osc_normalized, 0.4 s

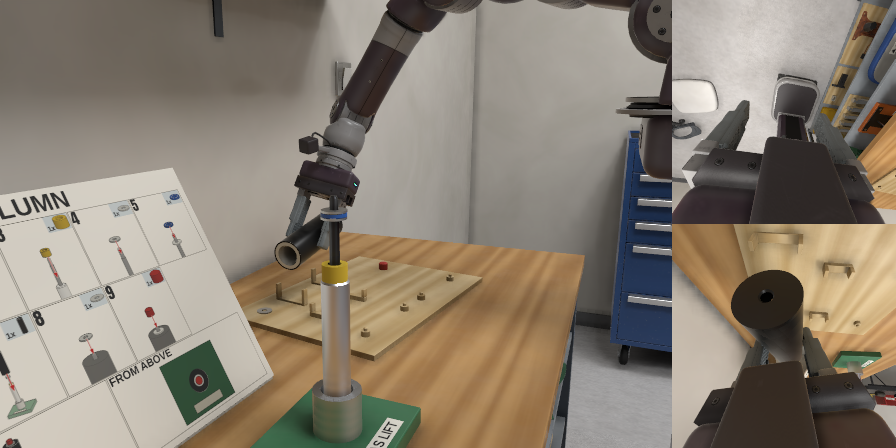R 57 -706 122, 45 -17 -88, -1 98 -20, 49. L 381 157 232, 0 0 -100, 0 -100 0, 94. Base. Camera 879 -250 356, -88 -43 -22, -44 90 -2

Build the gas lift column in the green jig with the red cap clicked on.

[0.170, 0.133, 0.124, -0.087, 0.289, 0.346, 0.17, 0.003, -0.001, -0.001, 0.000, 0.000, 0.000, -1.00, 0.000, 0.000, 0.000]
